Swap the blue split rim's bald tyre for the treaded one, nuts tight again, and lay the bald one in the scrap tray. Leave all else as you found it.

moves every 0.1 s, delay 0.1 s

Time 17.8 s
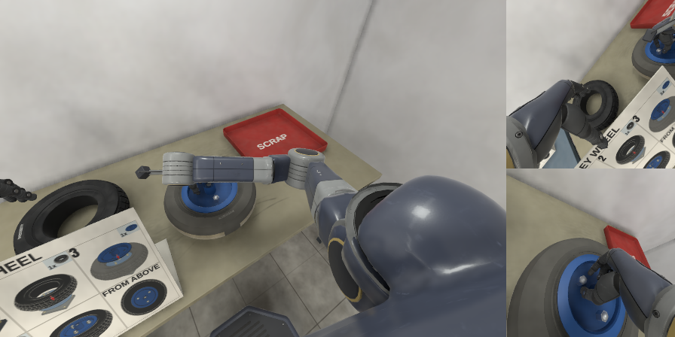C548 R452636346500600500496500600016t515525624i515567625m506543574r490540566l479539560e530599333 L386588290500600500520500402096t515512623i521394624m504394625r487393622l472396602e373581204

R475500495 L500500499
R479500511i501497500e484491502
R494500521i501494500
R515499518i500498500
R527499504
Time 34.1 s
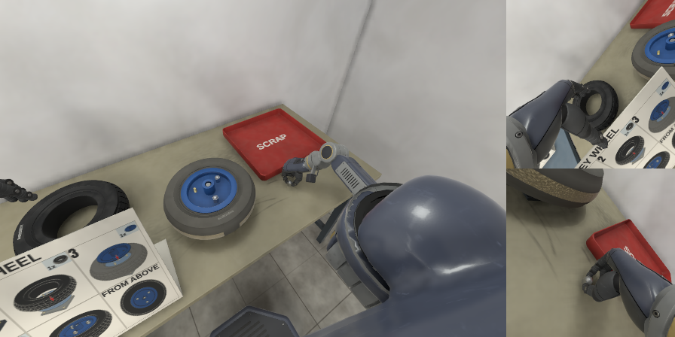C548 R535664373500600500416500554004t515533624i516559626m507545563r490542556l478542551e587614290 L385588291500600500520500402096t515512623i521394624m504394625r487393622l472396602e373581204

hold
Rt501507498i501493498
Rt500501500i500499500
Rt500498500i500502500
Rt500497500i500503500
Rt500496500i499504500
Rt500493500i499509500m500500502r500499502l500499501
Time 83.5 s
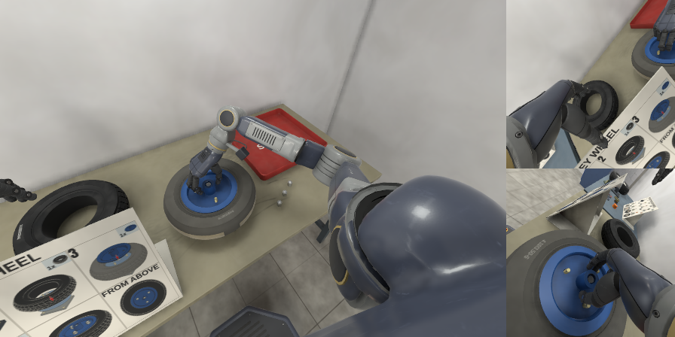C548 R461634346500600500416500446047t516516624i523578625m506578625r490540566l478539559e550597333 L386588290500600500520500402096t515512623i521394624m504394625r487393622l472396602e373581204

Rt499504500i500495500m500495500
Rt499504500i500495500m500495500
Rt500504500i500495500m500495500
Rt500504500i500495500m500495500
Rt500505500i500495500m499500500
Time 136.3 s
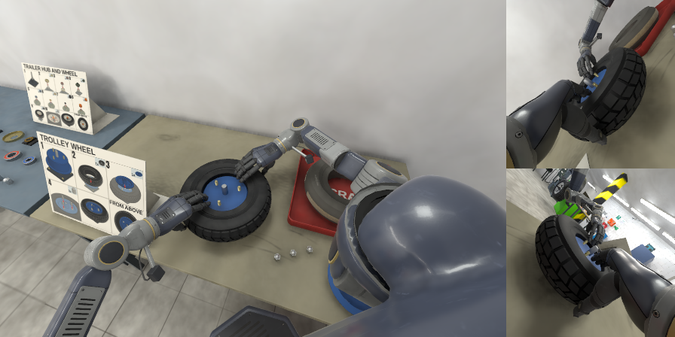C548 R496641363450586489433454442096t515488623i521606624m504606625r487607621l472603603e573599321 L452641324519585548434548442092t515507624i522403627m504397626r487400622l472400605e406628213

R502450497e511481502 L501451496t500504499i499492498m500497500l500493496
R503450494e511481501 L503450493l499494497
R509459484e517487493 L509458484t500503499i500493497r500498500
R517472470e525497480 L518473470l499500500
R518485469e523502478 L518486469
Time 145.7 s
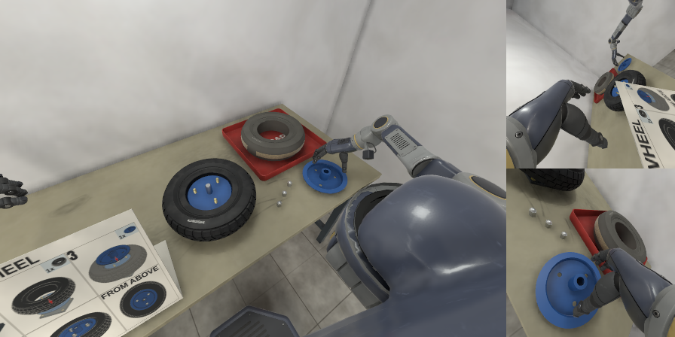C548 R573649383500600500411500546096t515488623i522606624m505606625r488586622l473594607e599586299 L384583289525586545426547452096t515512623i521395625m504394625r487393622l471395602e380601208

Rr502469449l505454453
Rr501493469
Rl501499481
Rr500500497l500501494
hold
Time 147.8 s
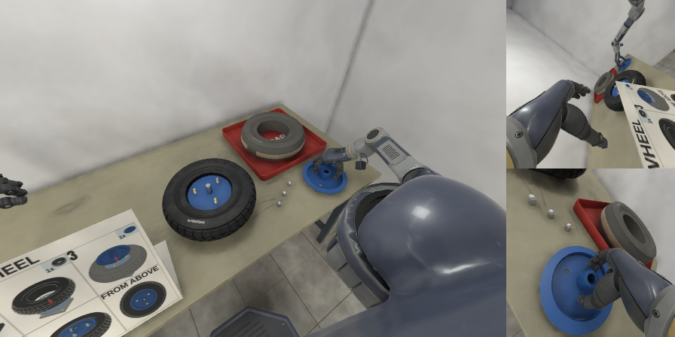C548 R573660383500600500412500548060t515509625i524585625m506584625r490540566l478539560e597592299 L384583289525586545426547452096t515512623i521395625m504394625r487393622l471395602e380601208

Rt501513499i500493500m500492499r500500499l501500499
Rt500502500i500499500m500499500r501500500l501500500
Rt501516498i499491499m500492498r500500499l501500499
Rt499495500i500502500m500502500r500500501l500500501
hold
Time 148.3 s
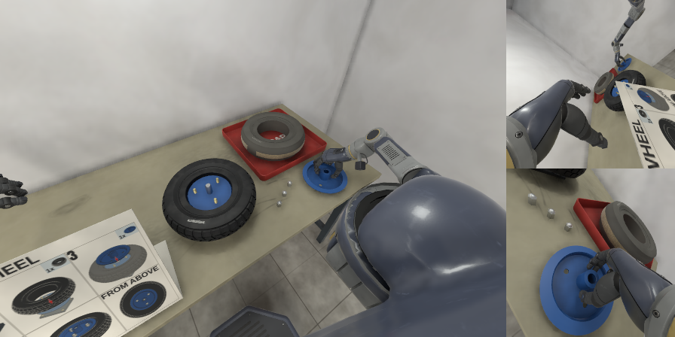C548 R573660383500600500412500548047t516517624i523579625m506579625r490540566l479539559e597592299 L384583289525586545426547452096t515512623i521395625m504394625r487393622l471395602e380601208

hold
Rm500502501
hold
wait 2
Rt500506500i500495500m500495500
hold
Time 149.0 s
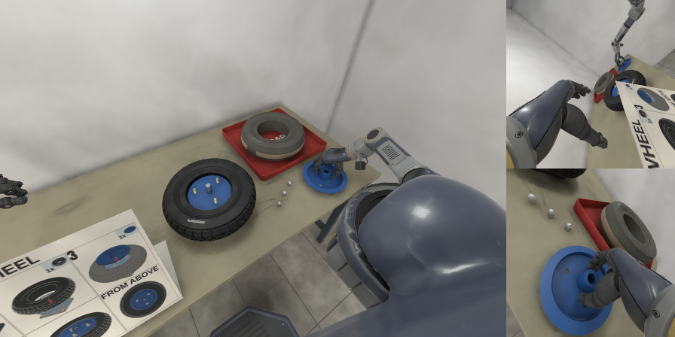C548 R573660383500600500412500548054t515512624i524581625m506581625r490540567l479539560e597592299 L384583289525586545426547452096t515512623i521395625m504394625r487393622l471395602e380601208

Ri500495500m500495500
Rt500504500i500495500m500495500
Rt500504500i500495500m500495500
Ri500495500m500495500
Rt500504500i500495500m500495500
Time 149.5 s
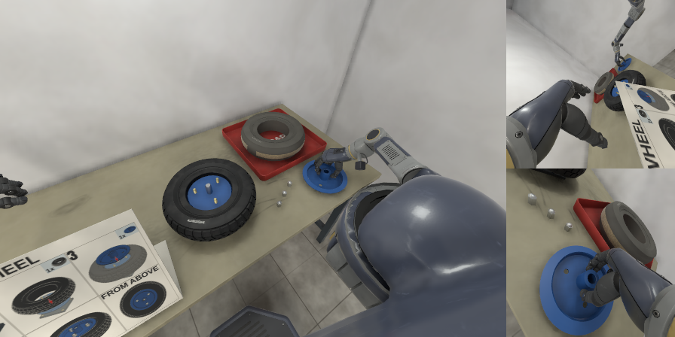C548 R573660383500600500412500548037t515520624i523573625m506573625r490540567l479539560e597592299 L384583289525586545426547452096t515512623i521395625m504394625r487393622l471395602e380601208

Rt500504500i500495500m500495500
Rt500504500i500501500m500499500
Ri500498499m500498499r500500499l500500499
Rt501512497i499494498m500494497r500500497l500500498
Rt502520494i499489497m500489496l501500497
Rt502522494i499488498m500488496r500500497
Ri499488497r500500497l501501497
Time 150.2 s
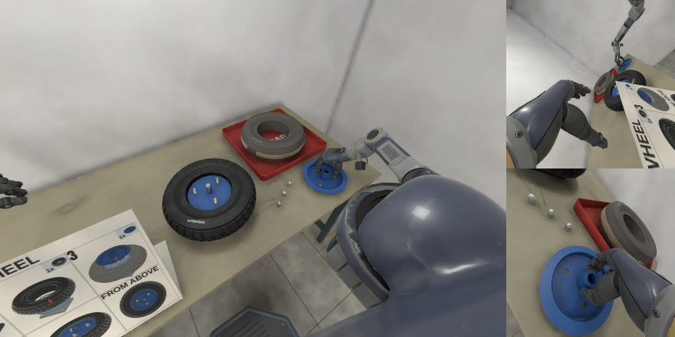C548 R573660383501600500412501548031t515524624i524570625m506570625r490540564l479539558e597592299 L384583289525586545426547452096t515512623i521395625m504394625r487393622l471395602e380601208

R500494499t502521494r500500497
R500486499r500500497l500500498e504491499
R500472499r500500497l500500498e507484498
R500455499e509478497
R500445499r500501497l500501498e509475497
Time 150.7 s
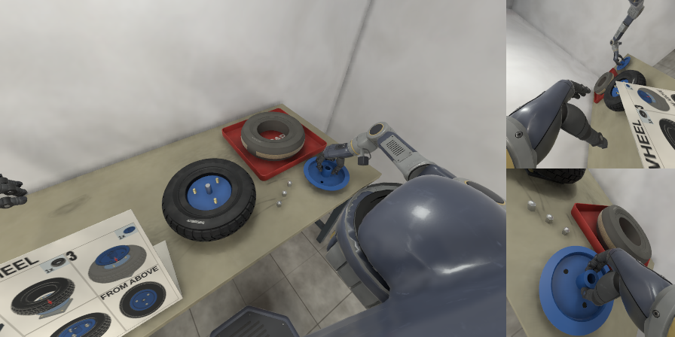C548 R573655382501600500412501548030t515524624i524569625m506569625r490540560l479540555e599588298 L384583289525586545426547452096t515512623i521395625m504394625r487393622l471395602e380601208

R499444498e508473499
R497445497r500501498l500501498e507471499
R493446497500499501500e505473499
R482454493500495501500e502478503
R467469488500491500500r500501499l500501499e500487503
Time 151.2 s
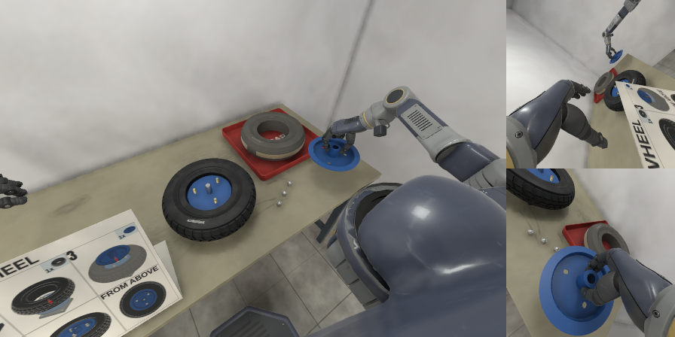C548 R570624382500600500412500547030t515524624i524569625m506569625r490541557l478541552e603574296 L384583289525586545426547452096t515512623i521395625m504394625r487393622l471395602e380601208

R455484484500488500500e498493506
R450493483500486500500e496498509
R449497482500486500500r499502499e494499513
R449498482500486501500e493500514
R450498482500486501500e491499517
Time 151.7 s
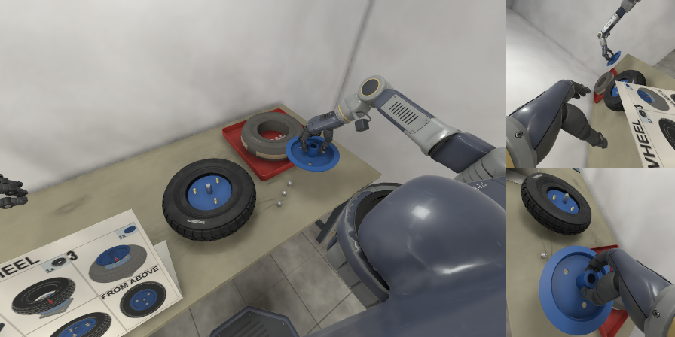C548 R548618375501600500404501527030t515524624i524569625m506569625r490542556l478542551e602570299 L384583289525586545426547452096t515512623i521395625m504394625r487393622l471395602e380601208

R450498481500486500500e489501519
R450498481500486500500e487501521
R449498482500486501500e485499523
R449498483500486501500t503522493e481499526
R450498482500486500500e477500528
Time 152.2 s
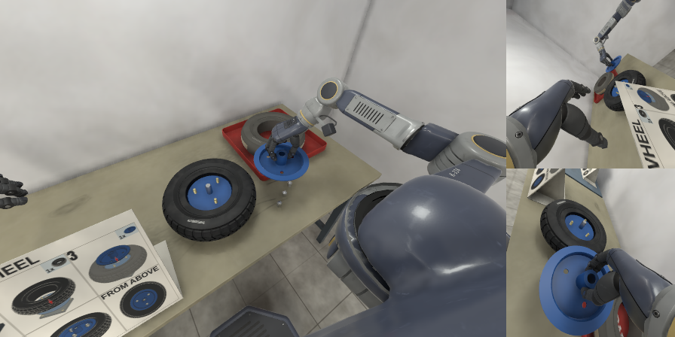C548 R518618364500600500400500498030t515524624i524569625m506569625r490543556l478542551e596570310 L384583289525586545426547452096t515512623i521395625m504394625r487393622l471395602e380601208

R450498482500486500500e474499529
R450498482500487500500e471500529
R450497482500487501500e467499529
R450497482500486501500e464498528
R450498482500486501500e462498526
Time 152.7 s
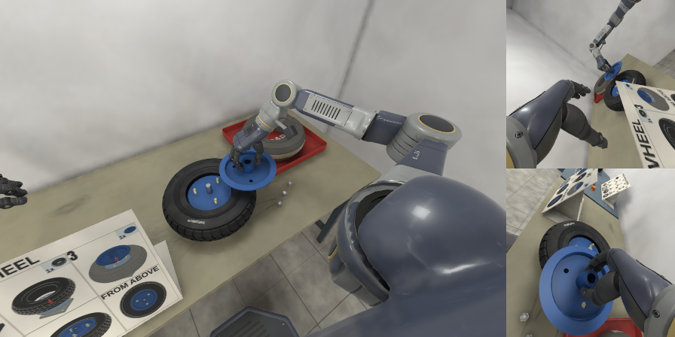C548 R490618355500600500404500472030t516524624i524569625m506569625r490543556l478542551e582569325 L384583289525586545426547452096t515512623i521395625m504394625r487393622l471395602e380601208

R450498482500486501500e456501525
R451500483501487500500e454502522
R452505483501487500500e454504518
R462506486500489501500e460504513
R482503492
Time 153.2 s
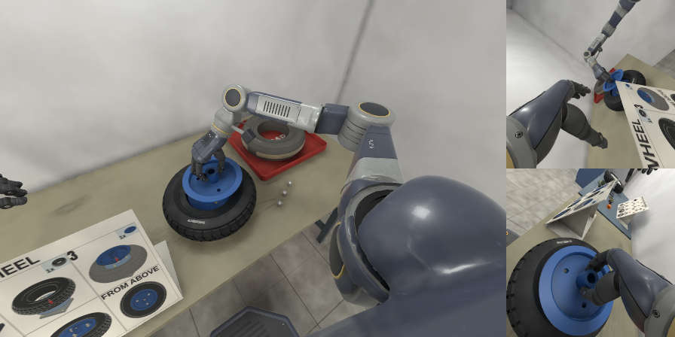C548 R463620346500600500415500448030t516524624i524570625m506569625r490543556l478542551e559570338 L384583289525586545426547452096t515512623i521395625m504394625r487393622l471395602e380601208

hold
hold
hold
hold
hold
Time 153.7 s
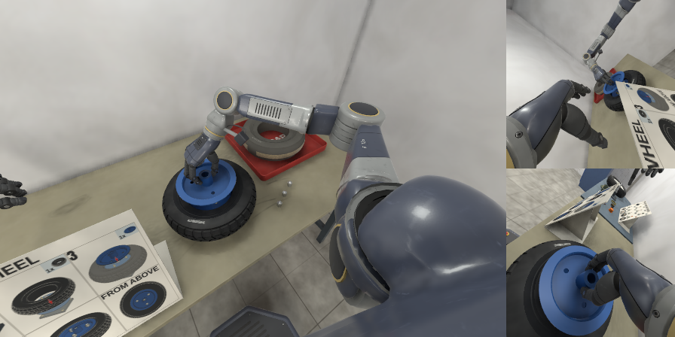C548 R461621345500600500416500446030t516524624i524570625m506569625r490543556l478542551e554570339 L384583289525586545426547452096t515512623i521395625m504394625r487393622l471395602e380601208

R500498500
hold
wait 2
Rt501521494i498488497
hold
hold
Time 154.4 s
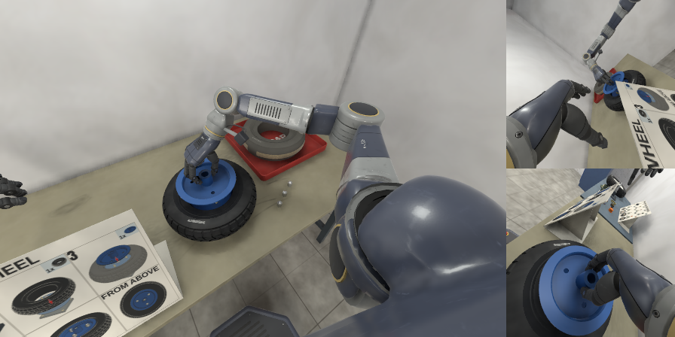C548 R461621346500600500416500446030t516524624i524570625m506569625r490543556l478542551e554571339 L385583289525586545426547452096t515512623i521395625m504394625r487393622l471395602e380601208

hold
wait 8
R501503499500498500500
R501508499500496500500
R501510499500496500500
R501510499
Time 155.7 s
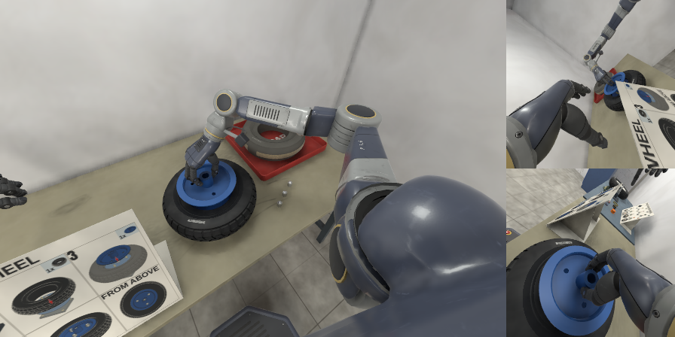C548 R461623346500600500418500443030t516524624i524570625m506569625r490543556l478542551e553572339 L384583289525586545426547452096t515512623i521395625m504394625r487393622l471395602e380601208

R501510499
R501510499
R501510498
R500510499e498503500
R500509499
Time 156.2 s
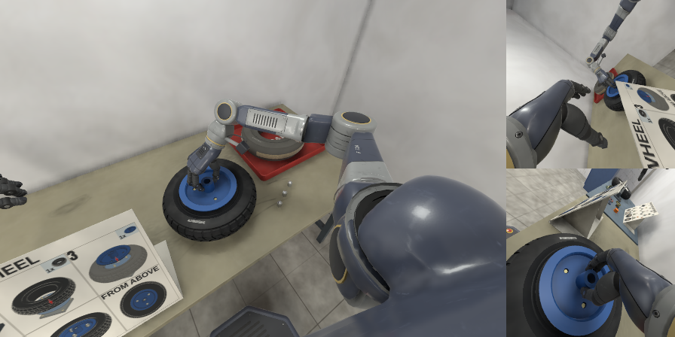C548 R461630345500600500418500442030t516524624i524570625m506569625r490543556l478542551e553576338 L385583289525586545426547452096t515512623i521395625m504394625r487393622l471395602e380601208

R501508499
R501505499
hold
hold
hold
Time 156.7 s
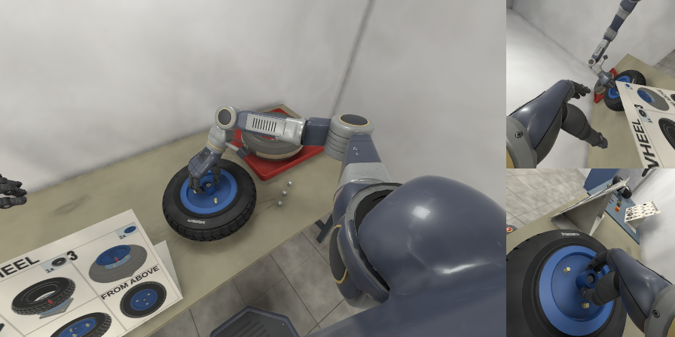C548 R461633346500600500418500442030t516524624i524569625m506569625r490543556l478542551e553577338 L385583289525586545426547452096t515512623i521395625m504394625r487393622l471395602e380601208

Rt500521494
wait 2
R501499499t500517496i499491498m500491497
Rt500507499i500496499m500497499
Rt500499500i500501500m500501500
Rt500498500i500502500m500502500
Rt500497500i500504500m500503500
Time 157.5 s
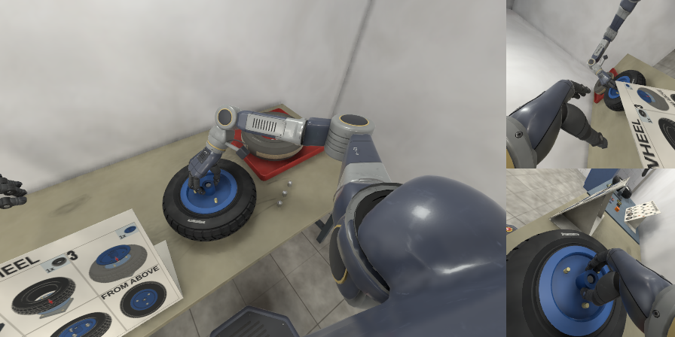C548 R461633346500600500418500442033t515522624i524570625m507570625r490543556l478542551e553578338 L384583289525586545426547452096t515512623i521395625m504394625r487393622l471395602e380601208

Rt500497500i500504500m500504500
Rt500491500i500510500m500510500r500499502l500500502
Ri500508500r500498506l501498505
Rr500498504l501496505
Rr500498506l501498505
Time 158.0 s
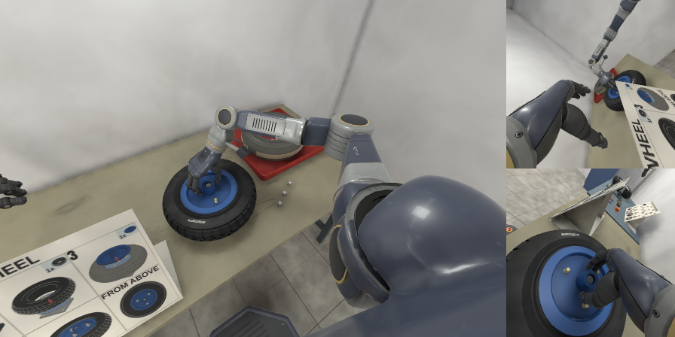C548 R461633346500600500418500442052t515513624i524580625m507580625r490542559l478541554e553577338 L384583289525586545426547452096t515512623i521395625m504394625r487393622l471395602e380601208

Rr500499505l500500503
Rl500501503
R501499499l500500502
R501491499r500500501
R501481499r500500501
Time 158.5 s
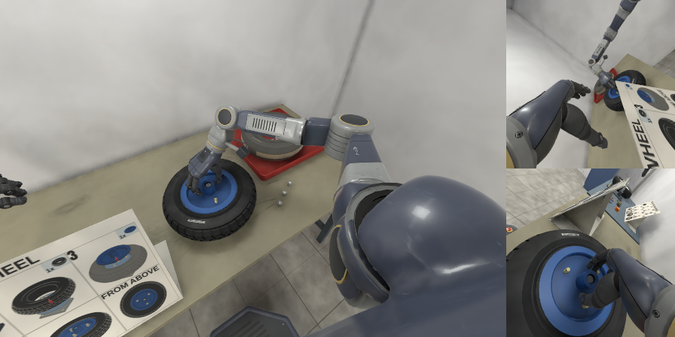C548 R461633346500600500418500442054t515512624i524581625m507581625r490540565l478540559e553578338 L384583289525586545426547452096t515512623i521395625m504394625r487393622l471395602e380601208

R501477499
R501478499e499486502
R501485499e498488502
Re498496501
hold
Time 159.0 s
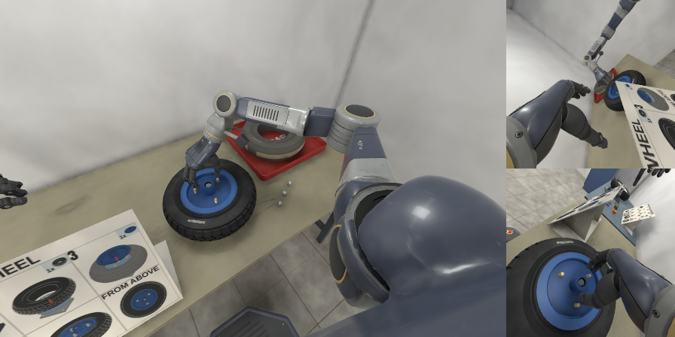C548 R461623346500600500418500442054t515512624i524581625m507581625r490540566l478539559e553572339 L384583289525586545426547452096t515512623i521395625m504394625r487393622l471395602e380601208

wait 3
Ri499501500
Rt500497501i498505501m499493497
Rt500489501i496514501m498475484
Rt500481500i494520500m499465465
Rt500480498i493519498m500472457
Rm501487466
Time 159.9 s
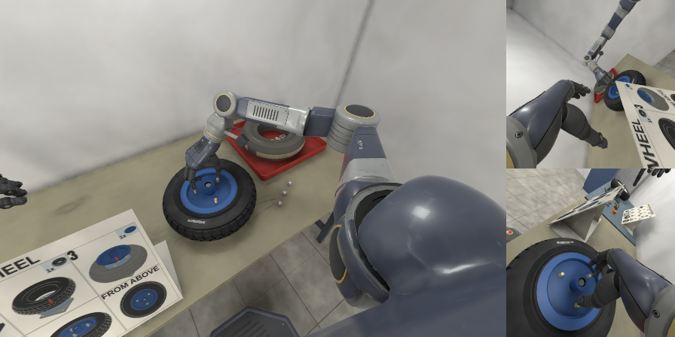C548 R461624346500600500418500442059t515502625i520595626m505557609r490540566l478539559e553572339 L384583289525586545426547452096t515512623i521395625m504394625r487393622l471395602e380601208

Rm501497483
Rm501499494
Rm500499498
hold
Rm500500499
hold
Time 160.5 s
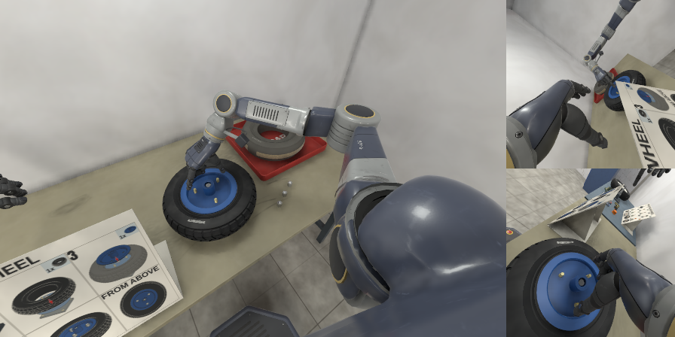C548 R461624346500600500418500442071t515488623i515606624m506543574r490540566l478539559e553572339 L384583289525586545426547452096t515512623i521395625m504394625r487393622l471395602e380601208

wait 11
R522499500t501504501i500496501
R543499501500501500500t501515502i500484502
R551499502t500516501i499483501l501500500e542503484
R551500502500501500500t500513500i500486500e540500482
R550500502t500510500i500489500e536500481
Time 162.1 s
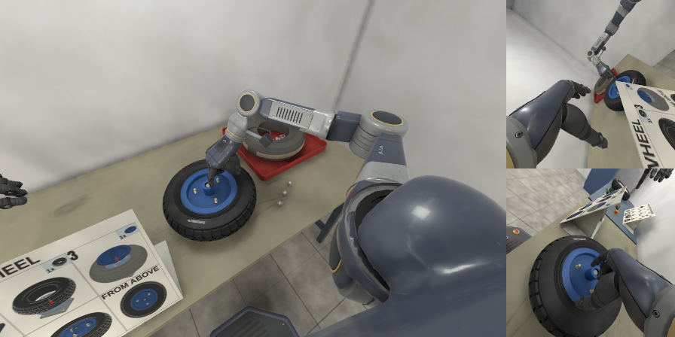C548 R475623346500600500418500443052t515500625i515592626m506543574r490540566l478539559e566573335 L385583289525586545426547452096t515512623i521395625m504394625r487393622l471395602e380601208

R550500502500501499500t500513500i500487500e534501479
R549500502t500514500i500487500e532503477
R550500501500501500500t500511500i500488500e531501475
R550501501500501500500t500509500i500495500e528499475
R548505501t500501500i500496500
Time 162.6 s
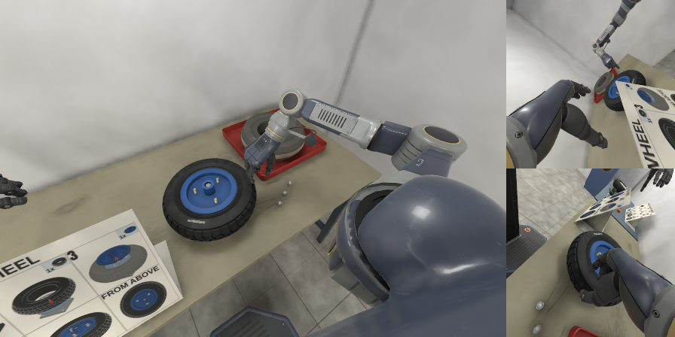C548 R505624348499600501416500445024t515519625i515572625m506543574r490540566l479539559e585574322 L384583289525586545426547452096t515512623i521395625m504394625r487393622l471395602e380601208

R541517501500501499500t500503500
R532531501t500503499i500494499
R518541501t501518495i502482495m500500498r500500498l500500498e503517491
R506547500t500505499i500495499m500500499r501500500l500499500e496519498
R501549500500500500500t500498501i500505501m500500501r500500501l500500501e494521499
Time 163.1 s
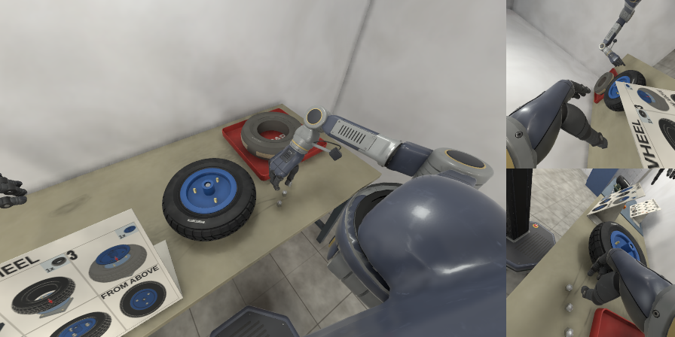C548 R521639349500600500416500446007t516530622i516560623m506543573r490540565l479539558e594580311 L384582289525586545426547452096t515512623i521395625m504394625r487393622l471395602e380601209

R500545499m500500501r500500501
R500527499
R500508499
Ri499501500
hold
